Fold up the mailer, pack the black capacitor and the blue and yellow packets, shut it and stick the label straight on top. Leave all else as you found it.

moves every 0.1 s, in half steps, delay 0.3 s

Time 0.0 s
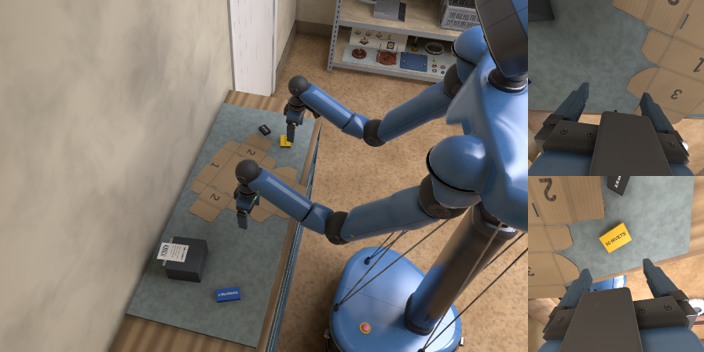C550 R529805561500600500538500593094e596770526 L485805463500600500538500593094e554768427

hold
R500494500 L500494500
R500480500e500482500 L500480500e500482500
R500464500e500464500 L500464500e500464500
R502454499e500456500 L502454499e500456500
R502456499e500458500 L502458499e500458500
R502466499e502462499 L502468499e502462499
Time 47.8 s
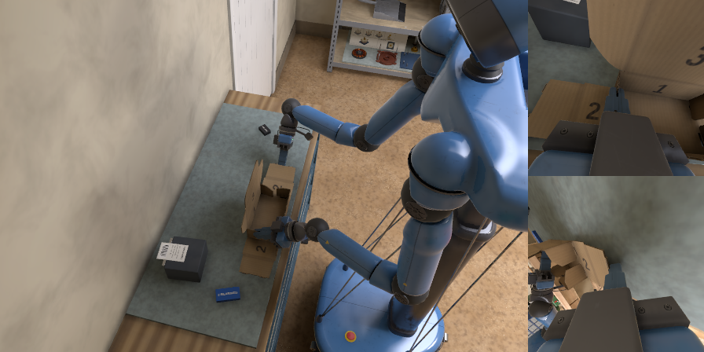C550 R514819526485577438519563575000e588768516 L491816451418552524525495597002e597772383

R479476448501500527537 L502508506496502501500
R471484441501498540500
R467484445503498549500
R465484449507498551500
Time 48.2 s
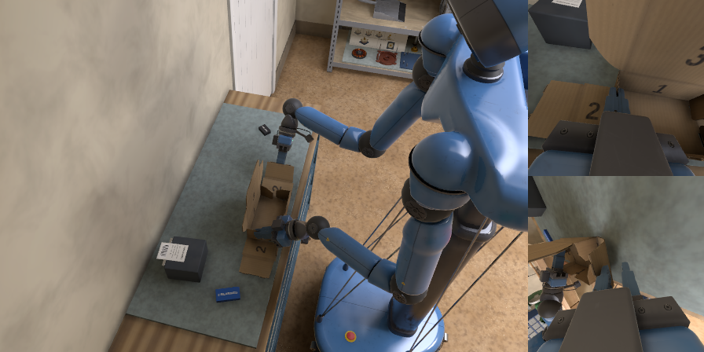C550 R511812516475576439511564576038e593770510 L491816451416551521525500597002e595772383

R467484452516502549500
R469490458528510542500
R473498463536518533500
R481506472539526520500
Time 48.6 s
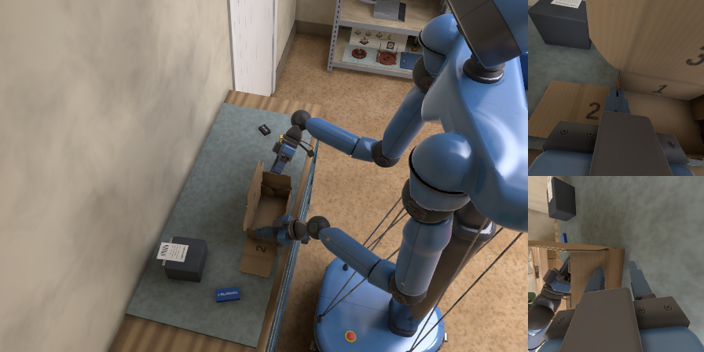C550 R503808503446565446486556582045e605773502 L491817452416550522525500597002e595772383

R491518482541534511500
R497524492542536505500
R502528499541534501471
R505534506540534499500
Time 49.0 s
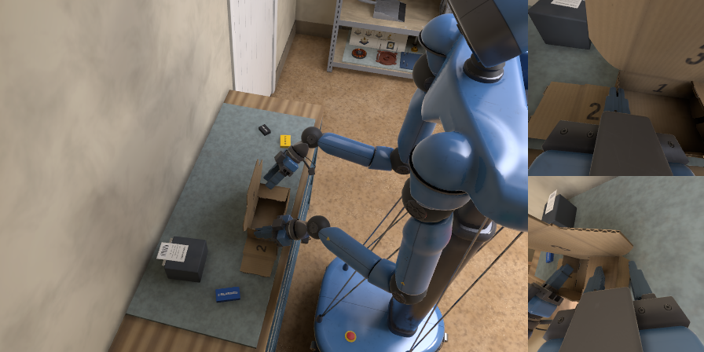C550 R500809498430567475495531595046e619773496 L491817452416550522525500597002e595772383

R507544509542534498464
R503530508530524499500
R502512506514510499500
hold
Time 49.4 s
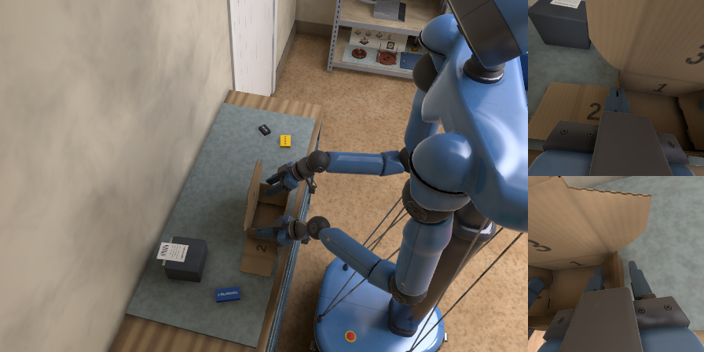C550 R501816498428568514520501598037e623773499 L491817452416550522525500597002e595772383

R499510508505504496500
R496512508508506494500
R496510508514506492497
R496514508517506492500
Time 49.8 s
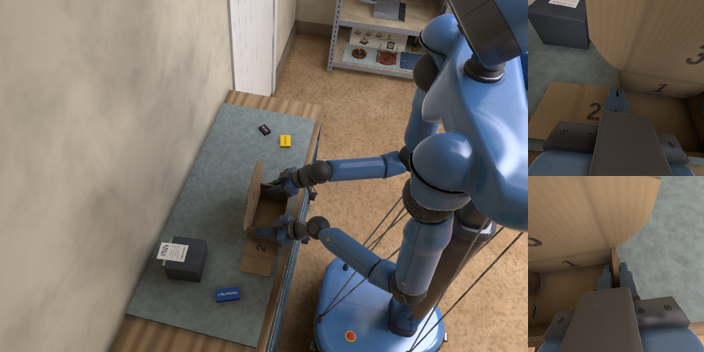C550 R502816498427566518522497598016e624773499 L491817452417550522526500597002e595772383

R495522509514506492500
R495530509509506493500
R495540509
R496542511
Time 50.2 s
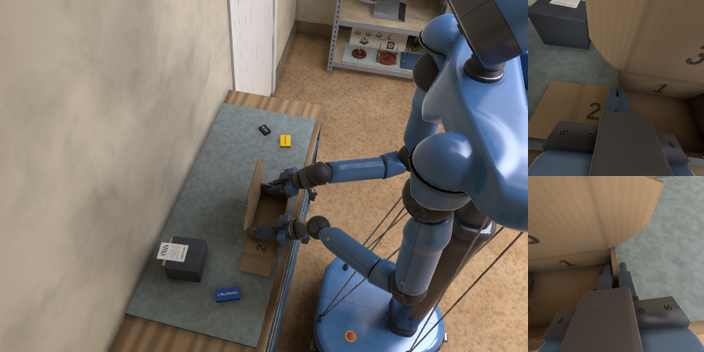C550 R502816499428565523522491597015e623773499 L491817452416550522525500597002e595772383

R499540511
R500542513
R500544513505504496507
R500544513
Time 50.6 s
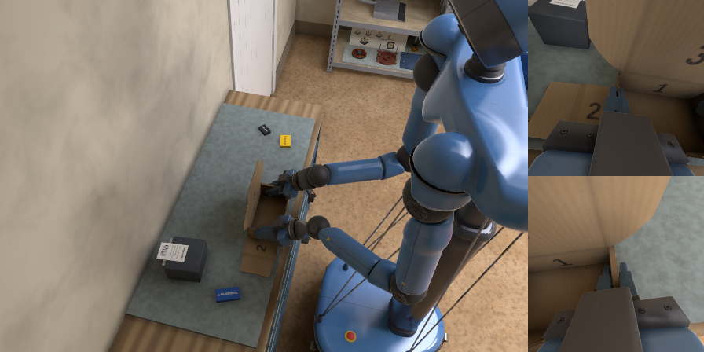C550 R502819499429566523523490597016e621773499 L491817452416550522525500597002e595772383

hold
R497530510501502504500
R494516502489504509500
R494508499486502511500
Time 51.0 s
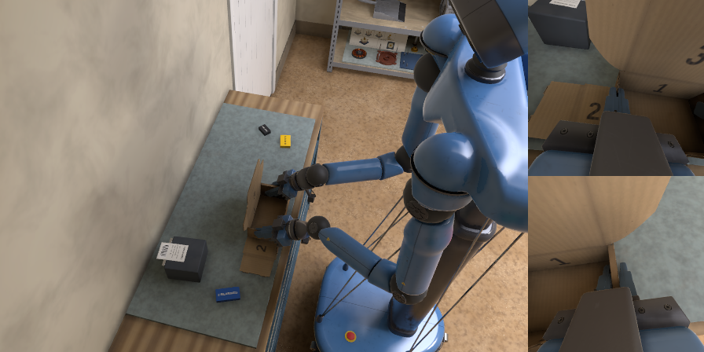C550 R502820499431569523523491597016e620773499 L491817452416550522525500597002e595772384

hold
hold
R497510502500500503490 L500506500500500497528
L498504501
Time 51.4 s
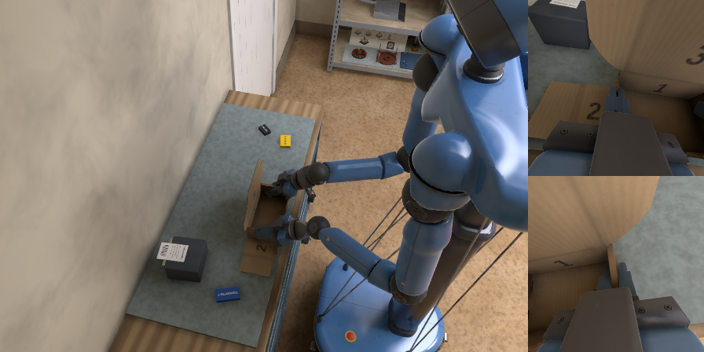C550 R502820498429568518524500597015e622773499 L491817452416550522525500597002e595772383

R498510501501500502500 L497502500500500500500
L497500500
R500510500502500499500 L497498500500500500538
L503490498
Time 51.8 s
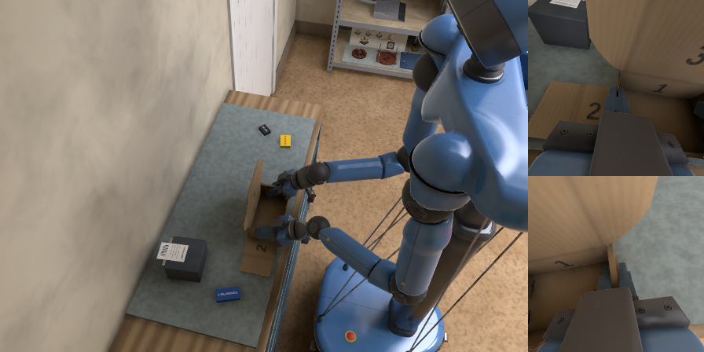C550 R502820498429568518524500597014e622773499 L491817452416550522525500597003e596772383

L512480496500500500515
R498510501 L522468493
L531458491502500499505
L537452486503498495500
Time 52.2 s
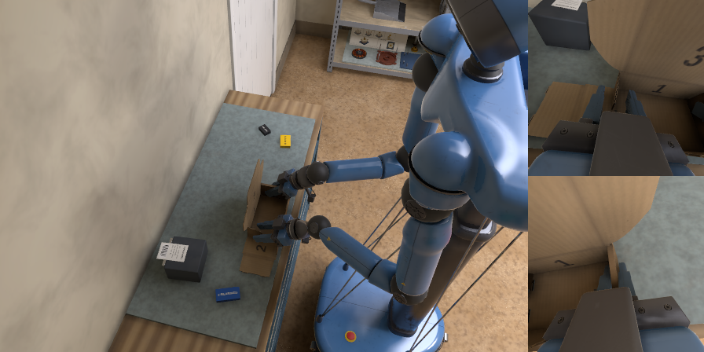C550 R502820498429569518524499597013e622773499 L493814451416550522525500597047e597772382

L541454478510492490503
L534472466523482474500
L524492456536472459500
L518502452543468451500
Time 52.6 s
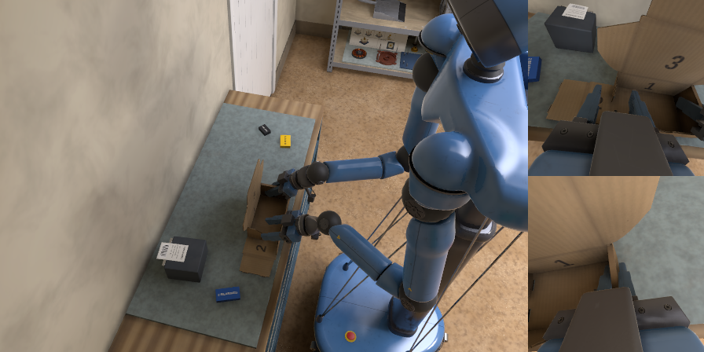C550 R502820498429569518524499597013e622773499 L501804448418553522523495597055e601770375

L520508454542466449500
L521512455542466449500
L522516460540466448500
L523522464539464446500
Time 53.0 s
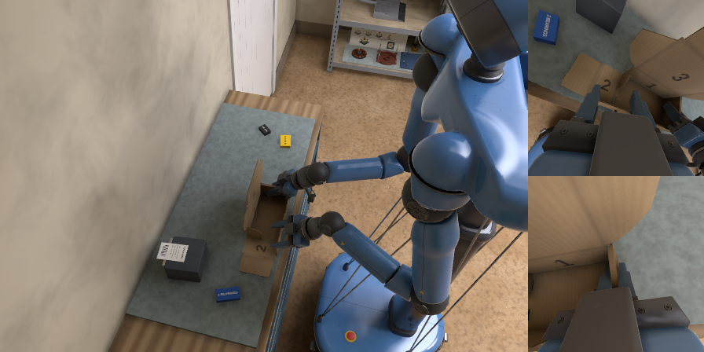C550 R502820498429569518524499597013e622773499 L507804437437574524488460591055e608768376

L522528470538464445500
L522532480539466443500
L521532491542468444500
L520528500545470444500
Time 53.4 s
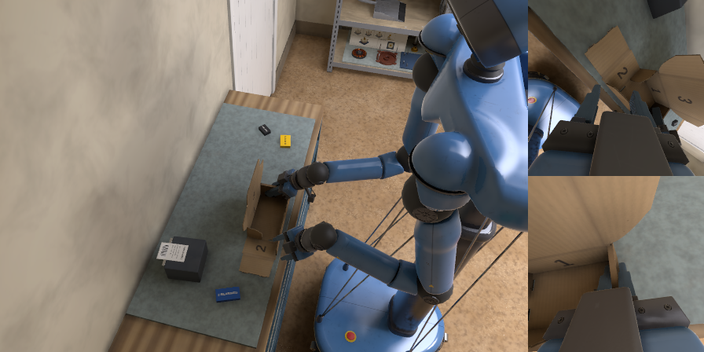C550 R502820498430569518524499597013e622773499 L513809429462585536446448567055e611769385

L519524508546470446500
L518520514549472446500
L518518516550472448500
L515514519550472448500
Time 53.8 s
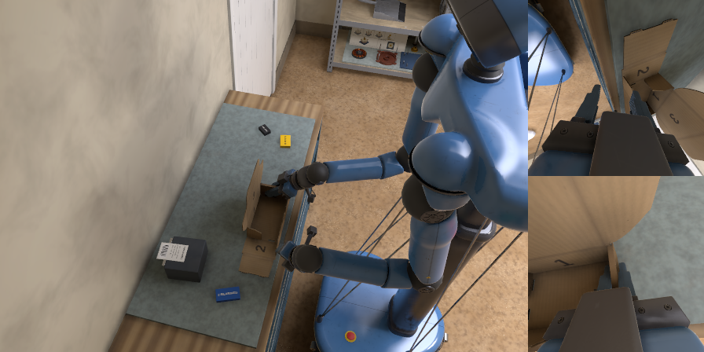C550 R502820498430569518524499597013e622773499 L517814429484581556417458537055e606771392

R500510503500498500500 L512512521550474450500
L509510518542478459500
R500510503500498500500 L504506515532486470500
L477502516518496484500
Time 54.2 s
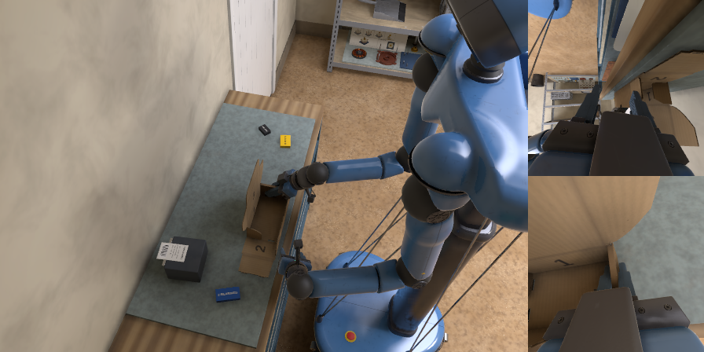C550 R502820498430569517523499597013e622773499 L520817433497557582401486506055e600772396

R500510503500498500500 L453502522503506495500
L452502533500516500500
R500510503501500502500 L464500538500520500500
L480500526500514500500
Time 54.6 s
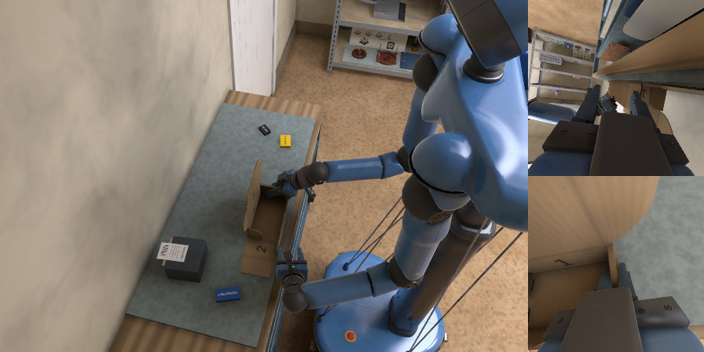C550 R501820498429569516522500597013e622773499 L516818437501544590400500501055e592773394

hold
hold
hold
hold
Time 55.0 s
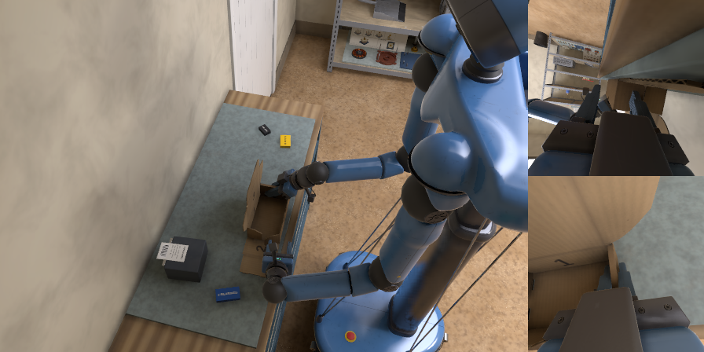C550 R501820498429569517522499597013e622773499 L511818442510543590401500511055e583773393

hold
R501510504500502500500 L502500522500510500500
R501508504501504502500 L505500542500518500500
L507500545500518500500
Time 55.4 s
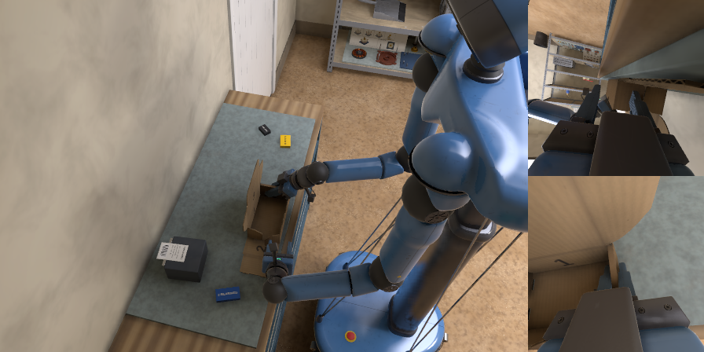C550 R501820498429569517522499597013e622773499 L511818442510543590401500510055e583773393

R501508504500506500500 L508500537500512500460
L506500531500506500460
L501500524500502500460
R500510503500500500500 L495500517
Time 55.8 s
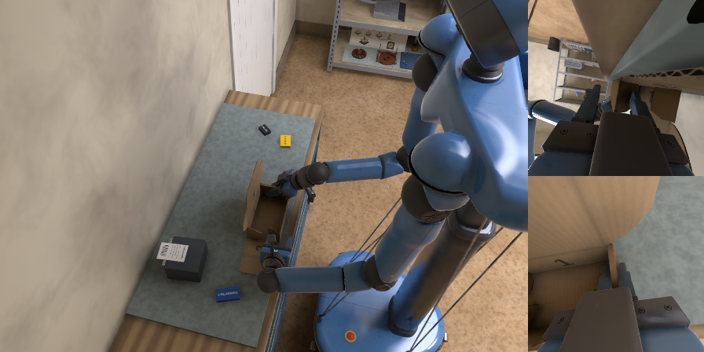C550 R502820498430569518524499597013e622773499 L513818451520543588402500522055e578773394

L492500509500500500460
L491500505500500500472
L494500502
L498500501
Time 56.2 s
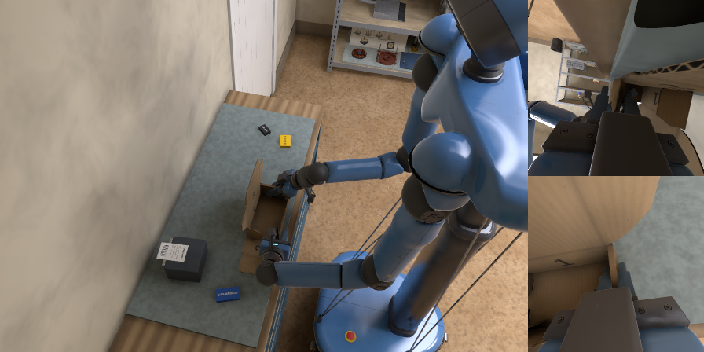C550 R502820498430569518524499597013e622773499 L512818455521543588403500523015e577773394

L500500500500504500526
hold
hold
hold
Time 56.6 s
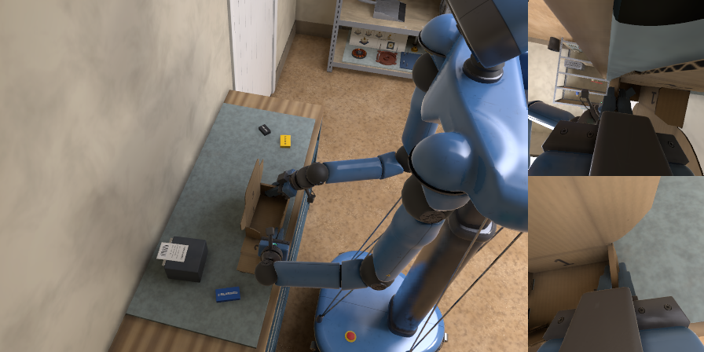C550 R502820498430569519526499597013e621773499 L511818455519544588402500521008e577773394

hold
hold
hold
L498502494
L494500487
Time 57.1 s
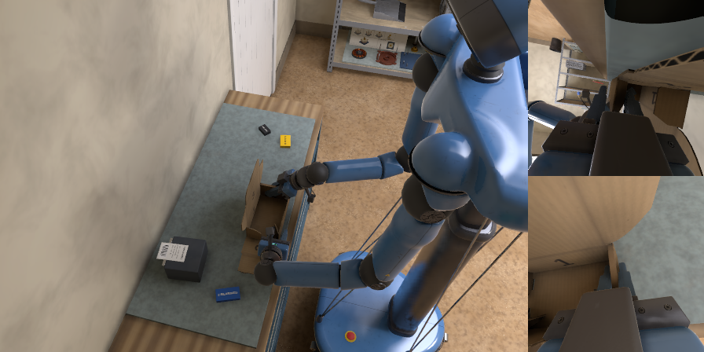C550 R501820498430569518524499597013e621773499 L511818455520543588403500523034e576773395

L489498476500496500500
L483496462500492500500
L472492445497490500500
L464490434495494504487
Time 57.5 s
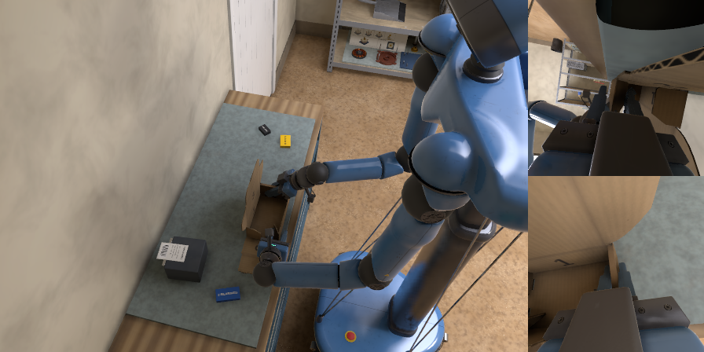C550 R501820498430569518524499597013e621773499 L510818453521543588403500523034e575773394

L459490435493510521500
L460494443493526539474
L463498450494540553500
L467502455495548562484
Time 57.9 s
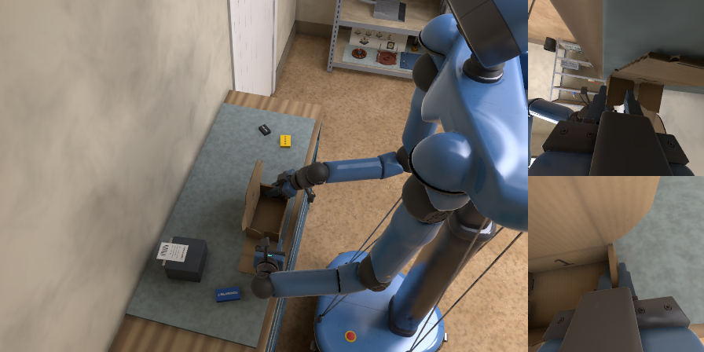C550 R501820498430569518524499597013e621773499 L504816440515546588402497519034e572772393

L468502456495548565500
L468502456495550565500
L468502456495552565500
L468502456497552564500
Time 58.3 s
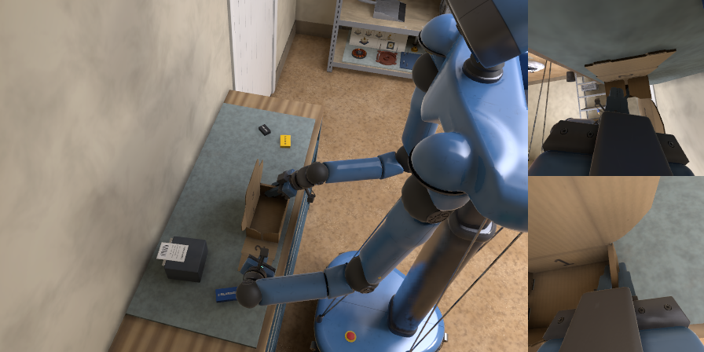C550 R501820498430569518524499597013e621773499 L496816429519557580421460547000e563770391

L468500456497554561500
L471500457495554558500
L475498461494546548500
L482498471497534535500
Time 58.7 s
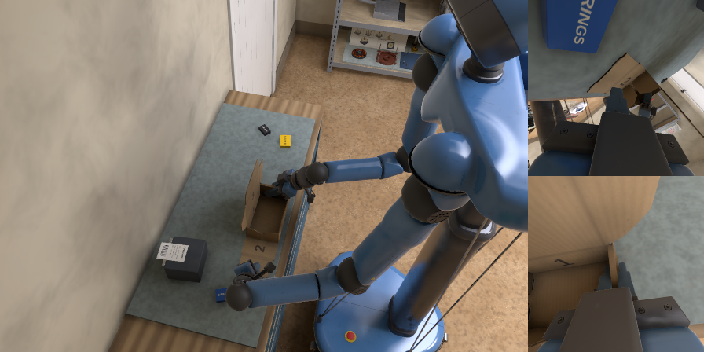C550 R501820498430569518524499597013e621773499 L490816419518569570472435571000e557769389

L489498486499518518500
L496500498499506506500
hold
hold
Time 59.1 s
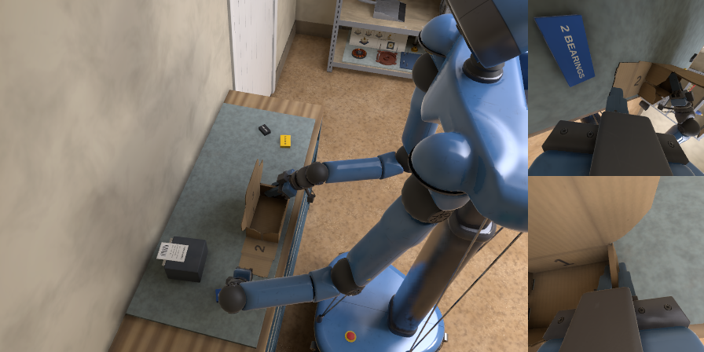C550 R501820498430569518524499597013e621773499 L485816411515576563516435574000e555768388

R501508504498500501500 L498508501
R501506504497500502500 L500516503
R501502504492500503500 L499522506498502501500
R502500506491500505500 L499526506
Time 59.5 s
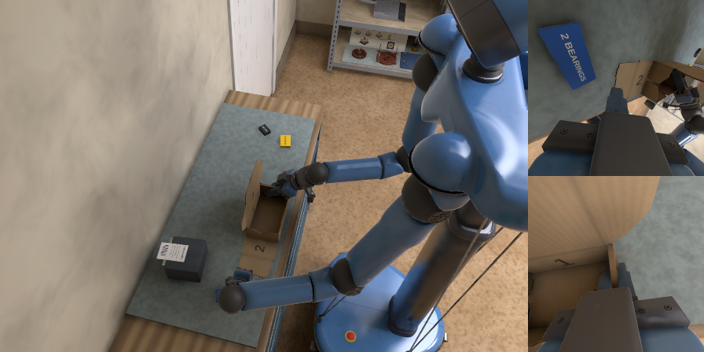C550 R501820498430569518524500597013e621773499 L485816411515576563518435574000e555768388

R502498506492502503500 L498524504500502500500
R501498504494502502500 L501520507
R498498501496500501500 L507512525
L513500546
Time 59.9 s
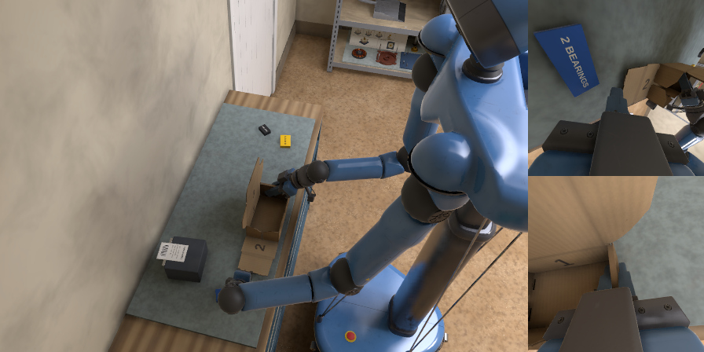C550 R502820499428568514524506597013e623773499 L485822412516577562519436574000e554767388

R501500502502500499500 L514482550
R501502502504500499500 L512466544500500500540
R498504494506498498500 L512460544501500502540
R498506494506498498500 L512462547503500508540
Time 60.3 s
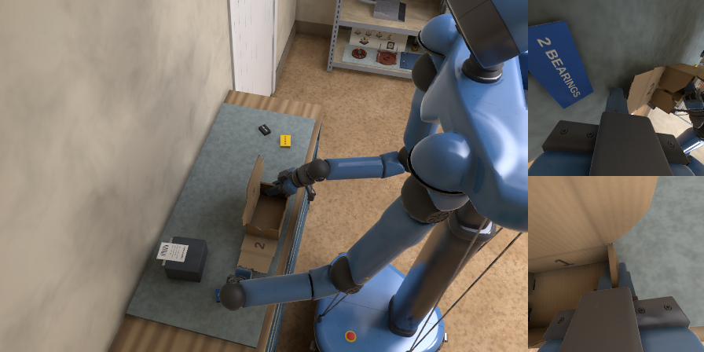C550 R502819499428568513525507597013e623773498 L486823419516577562519436574000e556768391

R499508496507500499500 L508470549508500517539
R501508494503498500500 L508476555513500526500
R499508496501498502500 L504484563517502535500
L500484564521502542500
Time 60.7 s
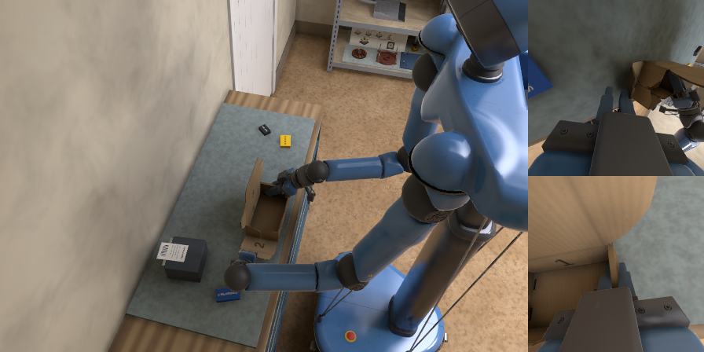C550 R502820499430569518525500597013e622773499 L488814428512577563522436574028e562770393

L495484562517502548500
L495484558511498550500
L495490552497490548500
L496498544485482545500
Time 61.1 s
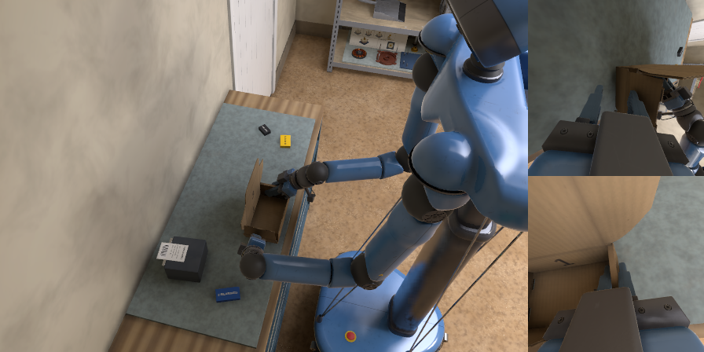C550 R501820499430569518524499597013e621773499 L489810441492569572541436565046e575772394

L496506534476472537500
L500518520468466530500
L501524507466466524500
L502528499466466522471
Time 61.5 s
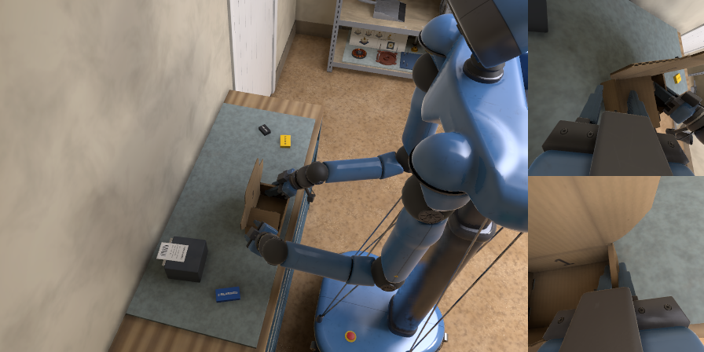C550 R501820499430569519525499597013e621773499 L488808451462565565554458573046e589773392

L501532494465466520500
L503538490464466518463
L500528490473476514500
L498514494488488507500
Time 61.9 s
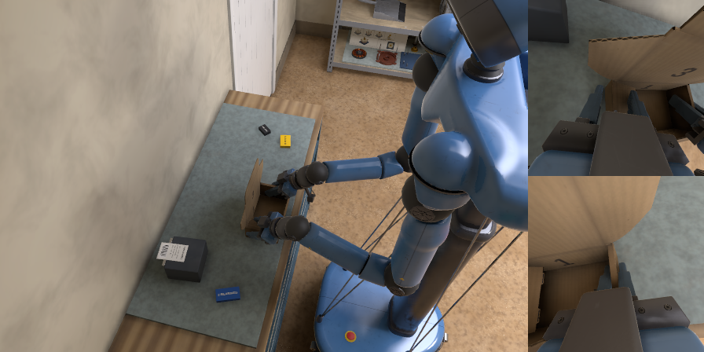C550 R501820499430569518525499597013e621773499 L489813454436569535538488592047e592773389

hold
hold
L494512492489494499500
L494512492483494501497
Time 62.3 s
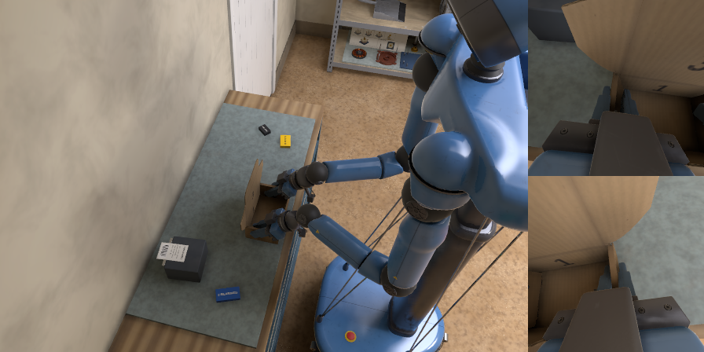C550 R501820498430569517524500597013e621773499 L490816453427566518527503596020e591773388

L494516492481494502500
L493522491482494499500
L493532491
L493538491
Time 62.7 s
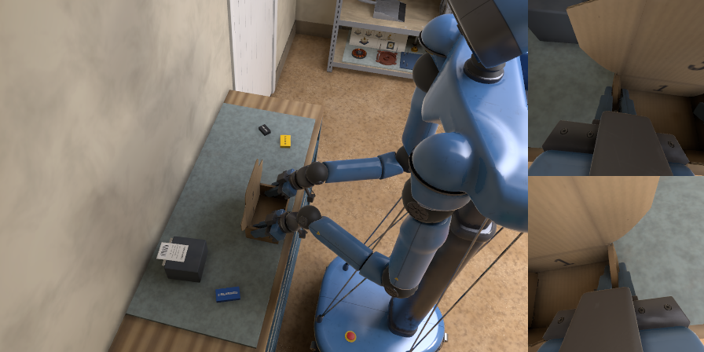C550 R501820498430569518524499597013e621773499 L489816453426565517527506596016e591773388

L493546488492494496500
L492554486
L492560486
R501508502501500502517 L491548489
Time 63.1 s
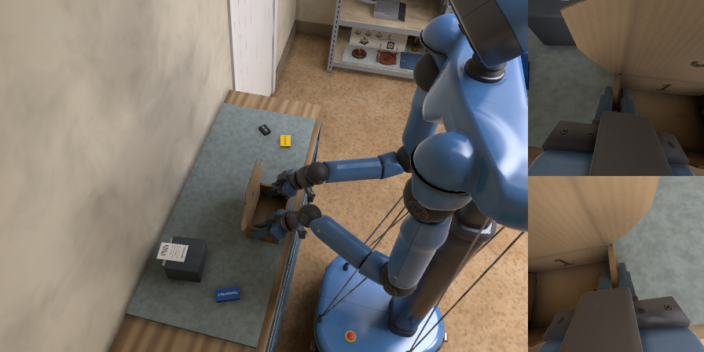C550 R501820498430569518524500597013e621773499 L489816452425564514527510596017e590773389

L491544489
hold
hold
hold
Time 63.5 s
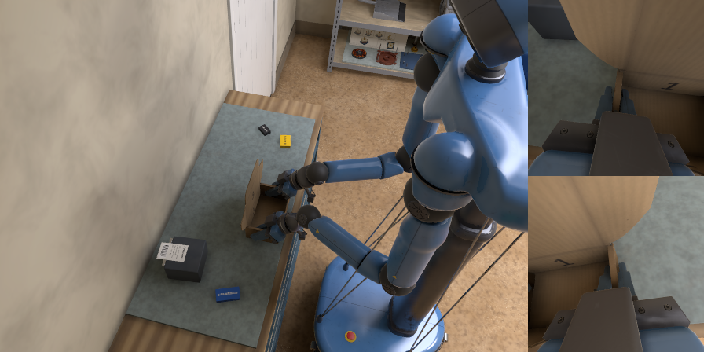C550 R502820498430569518524500597013e621773499 L489820452427567512525510596016e589773390

hold
hold
R497508502 L491528495504498505500
R497504502 L493514501517498502500
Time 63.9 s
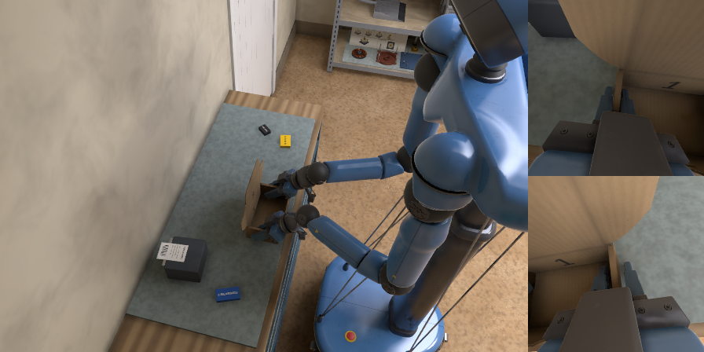C550 R502820498430569518524500597030e621773499 L489820452428568512525510596016e589773390

R497502502 L492508503518500501500
hold
hold
hold
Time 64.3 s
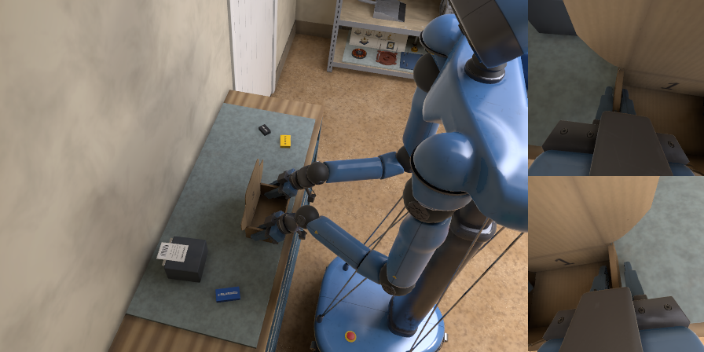C550 R502819498430569518524499597030e622773499 L490820452430569517524501597015e590773389

R498496501 L497504500500500503516
R500488500 L498498501500500500500
R499474498 L498486501
R500458500499500498500 L499474498
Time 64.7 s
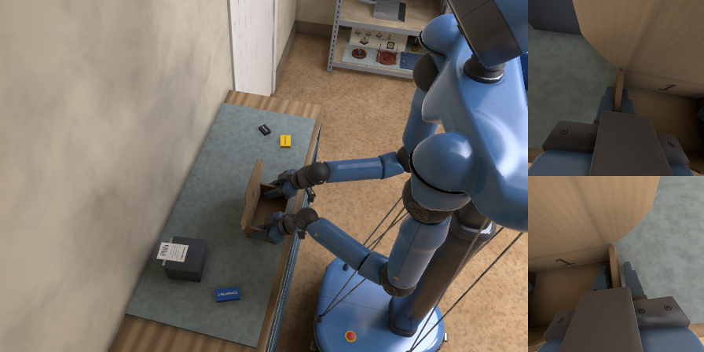C550 R502819498430569518524499597030e622773499 L489820452429569518525501597014e590773389

R504442505499504498500 L502464499
R507436512494510499537 L500456497500500500500
R517452538483526495500 L499450488499498496500
R526472566474542490500 L494450477501496492532
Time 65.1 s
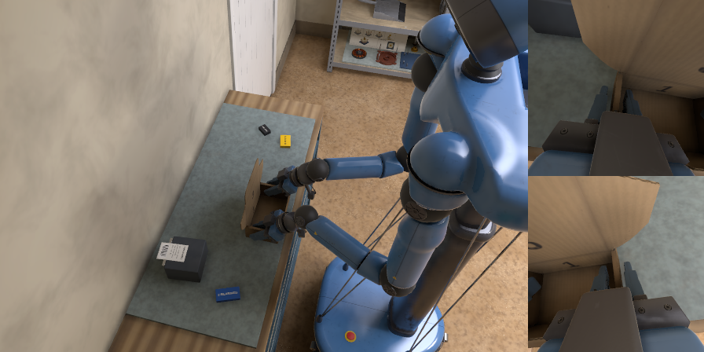C550 R502810499430569518525500597030e622773499 L489815453429568518525500597030e590773389

R532488582473552488500 L488464453503492485500
R533500591476554486500 L484480431503488478500
R533510596480552485500 L480494419500486474500
R532518602484552482500 L473502414499486473500
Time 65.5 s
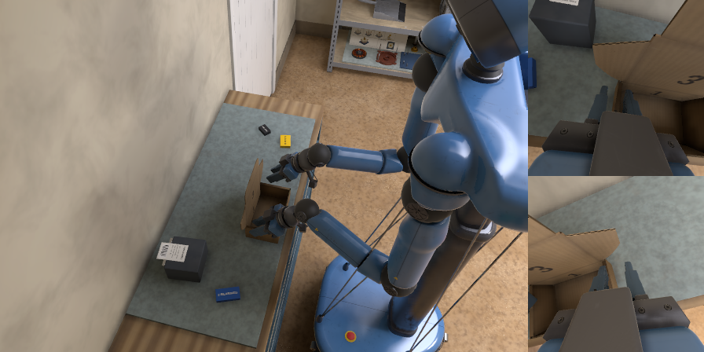C550 R507803511441577525551513585054e620773498 L488804447434573517522498598030e591773389

R529522605487552480500 L469514412496484472500
R526522604487550480500 L465522413492482473500
R525522600485550481500 L462524416492480473500
R523518597485552481500 L461520418495480474500
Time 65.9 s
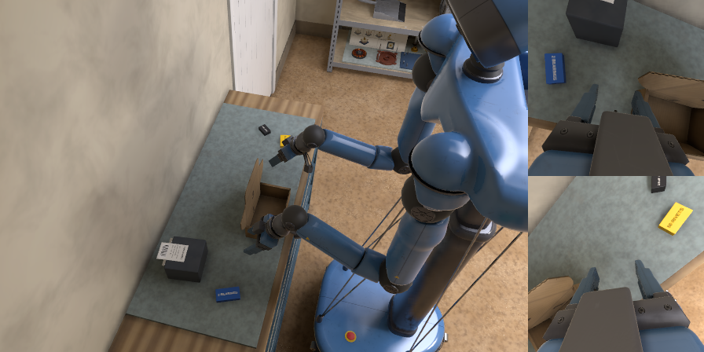C550 R513805530460586532578515560067e611773498 L484804430446584511512494599062e585773393

R521512591484552482500 L462516423496482475500
R517508583483548485500 L464512429495484478500
R514506566487540487500 L473508443496486482500
R509504547491528492500 L481504459497488487500
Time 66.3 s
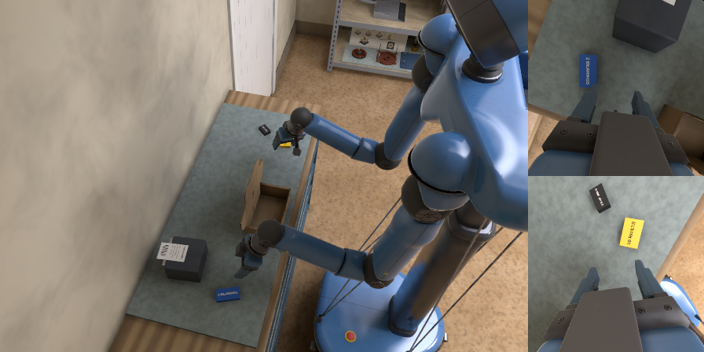C550 R518809552485594532597507525067e597771505 L476809412464593501497497600062e572772396

R506502523496514495500 L491500479
R503500508499504498500 L498498494499498498500
L502500499
hold
